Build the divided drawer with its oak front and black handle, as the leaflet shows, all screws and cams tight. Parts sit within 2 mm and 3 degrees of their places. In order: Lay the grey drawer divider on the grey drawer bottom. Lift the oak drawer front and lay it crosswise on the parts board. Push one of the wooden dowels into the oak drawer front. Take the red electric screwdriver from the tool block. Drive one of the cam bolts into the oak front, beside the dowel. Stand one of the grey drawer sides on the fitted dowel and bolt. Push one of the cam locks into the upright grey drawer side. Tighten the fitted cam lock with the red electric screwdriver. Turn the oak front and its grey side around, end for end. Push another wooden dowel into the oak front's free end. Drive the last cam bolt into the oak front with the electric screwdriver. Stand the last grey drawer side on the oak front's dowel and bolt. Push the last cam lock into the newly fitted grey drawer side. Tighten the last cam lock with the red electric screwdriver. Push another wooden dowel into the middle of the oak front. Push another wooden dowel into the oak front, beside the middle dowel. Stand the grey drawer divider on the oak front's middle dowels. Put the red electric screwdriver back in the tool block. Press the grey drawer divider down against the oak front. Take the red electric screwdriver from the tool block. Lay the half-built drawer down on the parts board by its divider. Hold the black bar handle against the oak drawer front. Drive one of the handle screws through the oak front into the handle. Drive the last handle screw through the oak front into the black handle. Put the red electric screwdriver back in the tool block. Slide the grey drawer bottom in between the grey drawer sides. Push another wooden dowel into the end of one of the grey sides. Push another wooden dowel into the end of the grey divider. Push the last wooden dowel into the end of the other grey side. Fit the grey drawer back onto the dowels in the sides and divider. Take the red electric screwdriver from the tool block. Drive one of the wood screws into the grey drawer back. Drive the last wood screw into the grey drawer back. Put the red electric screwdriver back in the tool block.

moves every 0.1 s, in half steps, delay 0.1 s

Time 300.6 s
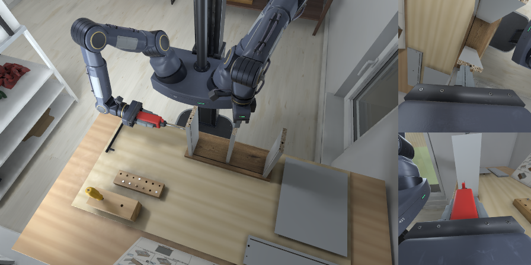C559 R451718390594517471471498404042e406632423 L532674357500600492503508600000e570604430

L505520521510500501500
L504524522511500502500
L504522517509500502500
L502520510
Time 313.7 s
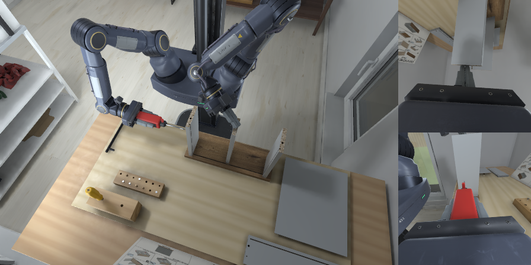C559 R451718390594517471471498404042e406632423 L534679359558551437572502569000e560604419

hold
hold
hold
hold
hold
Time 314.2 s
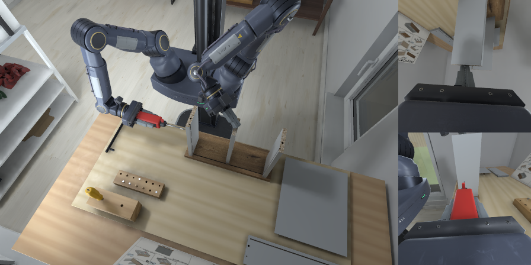C559 R451718390594517471471498404042e406632423 L534679358558551437572502569000e560604419

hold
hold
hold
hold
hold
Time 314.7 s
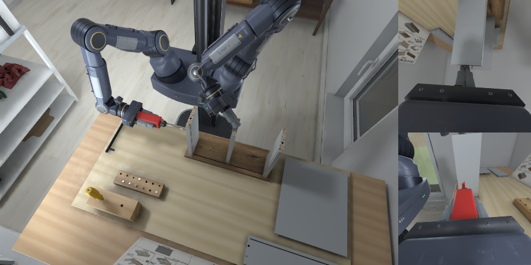C559 R451718390594517471471498404042e406632423 L534679358558551437572502569000e560604419

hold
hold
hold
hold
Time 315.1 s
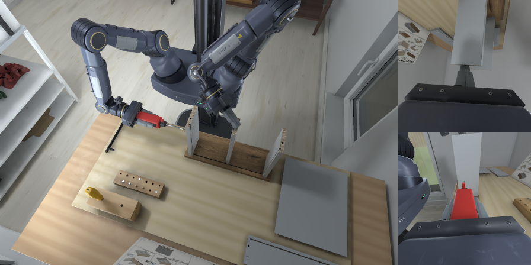C559 R451718390594517471471498404042e406632423 L534679359558551437572502569000e560604419

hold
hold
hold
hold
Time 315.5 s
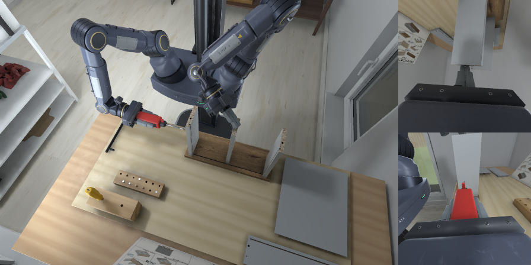C559 R451718390594517471471498404042e406632423 L534679358558551437572502569000e560604419

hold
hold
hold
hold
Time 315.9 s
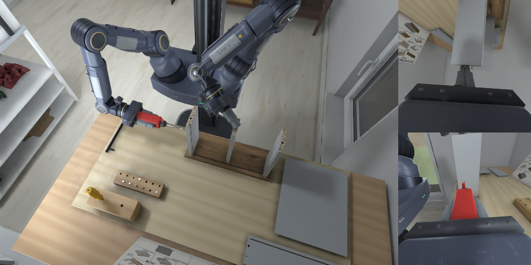C559 R451718390594517471471498404042e406632423 L534679358558551437572502569000e560604419

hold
L503502500
L504502498501500501500
L504502496
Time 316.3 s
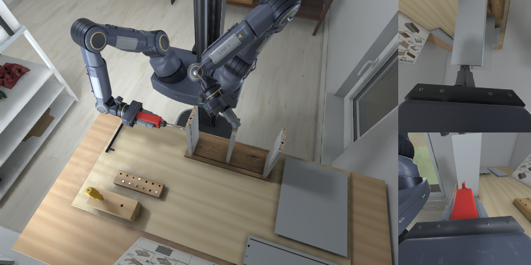C559 R451718390594517471471498404042e406632423 L534679358558551437572502569000e560604419

L504502496
hold
hold
hold
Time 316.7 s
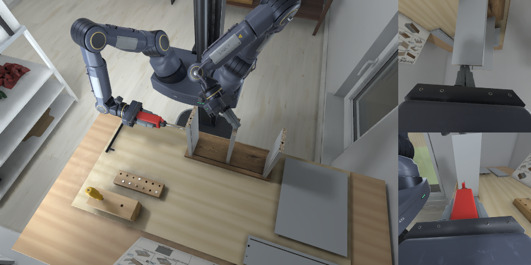C559 R451718390594517471471498404042e406632423 L534679358558552437572502569000e560605419

hold
hold
L506502500
R501498501
L506502500500500500500
